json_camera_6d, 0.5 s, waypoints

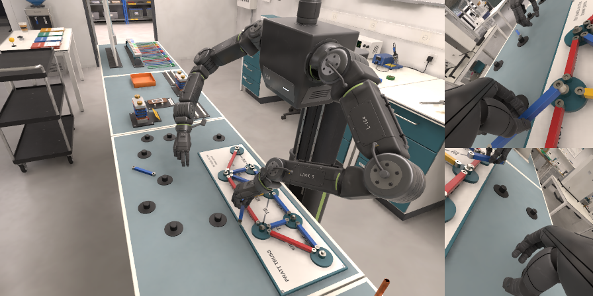R -144 52 1126, -3 84 54, -1 54 -84, 30, tips 13 18 104, 20 60 106, 5 61 105, -9 34 56, -18 33 50. L 71 188 930, -3 83 55, 97 17 -19, 7, tips 13 -32 105, 19 -52 107, 3 -51 106, -8 -34 56, -18 -33 50. Base. Camera 737, 3 -83 -55
{"right": {"position": [-0.144, 0.052, 1.126], "rotation": [0.999, 0.032, 0.007, -0.011, 0.544, -0.839], "gripper": 0.030, "thumb": [0.013, 0.018, 0.104], "index": [0.020, 0.060, 0.106], "middle": [0.005, 0.061, 0.105], "ring": [-0.009, 0.034, 0.056], "little": [-0.018, 0.033, 0.050]}, "left": {"position": [0.071, 0.188, 0.930], "rotation": [0.255, -0.529, 0.809, 0.967, 0.167, -0.195], "gripper": 0.007, "thumb": [0.013, -0.032, 0.105], "index": [0.019, -0.052, 0.107], "middle": [0.003, -0.051, 0.106], "ring": [-0.008, -0.034, 0.056], "little": [-0.018, -0.033, 0.050]}, "base": [0.000, 0.000, 0.000]}

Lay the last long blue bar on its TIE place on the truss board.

{"right": {"position": [-0.275, 0.049, 1.124], "rotation": [0.950, 0.199, -0.242, -0.312, 0.514, -0.799], "gripper": 0.030, "thumb": [0.013, 0.018, 0.104], "index": [0.019, 0.061, 0.105], "middle": [0.005, 0.061, 0.105], "ring": [-0.009, 0.034, 0.056], "little": [-0.018, 0.033, 0.051]}, "left": {"position": [0.155, 0.186, 0.963], "rotation": [0.369, -0.513, 0.775, 0.929, 0.224, -0.294], "gripper": 0.000, "thumb": [0.013, -0.052, 0.097], "index": [0.018, -0.042, 0.104], "middle": [0.004, -0.042, 0.102], "ring": [-0.008, -0.034, 0.056], "little": [-0.018, -0.033, 0.050]}, "base": [0.000, 0.000, -0.001]}
